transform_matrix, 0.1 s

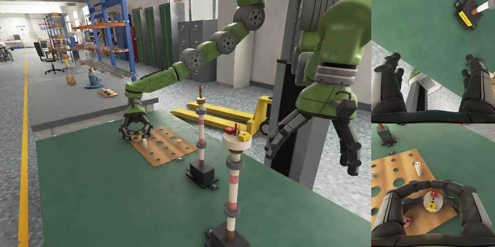R 691 17 22, 12 84 -53, 99 -15 0, 0, tips 18 -10 130, 18 3 130, -18 27 130, -18 -28 131. L 376 509 156, 15 3 -99, 82 -56 10, 126, tips 18 74 147, 18 -74 147, -18 -74 147, -18 74 147. Base. Camera 718 784 404, -27 -87 -41, -95 31 -4
right matrix: 0.077 0.989 0.123 0.691 0.529 -0.145 0.836 0.017 0.845 0.001 -0.534 0.022; gripper: 0.000; thumb: 0.018 -0.010 0.130; index: 0.018 0.003 0.130; middle: -0.018 0.027 0.130; ring: -0.018 -0.028 0.131
left matrix: 0.547 0.825 0.146 0.376 0.831 -0.556 0.030 0.509 0.105 0.105 -0.989 0.156; gripper: 0.126; thumb: 0.018 0.074 0.147; index: 0.018 -0.074 0.147; middle: -0.018 -0.074 0.147; ring: -0.018 0.074 0.147
base: 0.000 0.000 0.000

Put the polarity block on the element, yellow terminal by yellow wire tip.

right matrix: 0.088 0.985 0.147 0.691 0.533 -0.171 0.828 0.017 0.841 0.005 -0.541 0.022; thumb: 0.018 -0.009 0.130; index: 0.018 0.000 0.128; middle: -0.018 0.024 0.130; ring: -0.018 -0.024 0.130
left matrix: 0.547 0.825 0.146 0.376 0.831 -0.556 0.030 0.509 0.106 0.105 -0.989 0.156
